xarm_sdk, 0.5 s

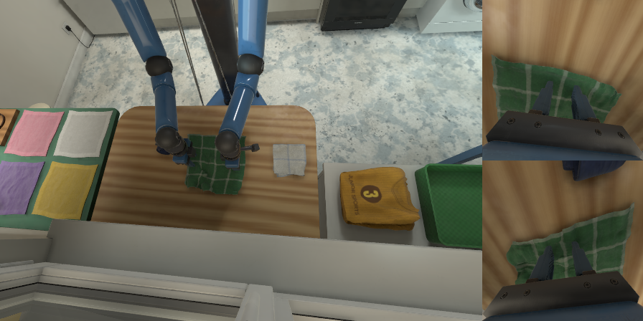R 537 -62 174, 0 3 -100, -100 3 0, 36. L 545 133 174, -1 0 -100, 100 6 -1, 38. Base. Camera 812 276 1028, -31 -14 -94, -8 99 -12
right.set_servo_cartesian([536.6, -62.3, 174.4, 179.9, 2.0, -92.0])
right.set_gripper_position(330)
left.set_servo_cartesian([545.2, 132.8, 174.0, -179.6, 0.2, 93.2])
left.set_gripper_position(340)
base.move(0.0, 0.0, 0.0)

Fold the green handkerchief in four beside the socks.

right.set_servo_cartesian([535.3, -57.1, 172.4, 180.1, 0.4, -91.9])
left.set_servo_cartesian([542.7, 139.2, 171.6, -179.7, 0.0, 88.0])
base.move(0.1, 0.2, 0.0)
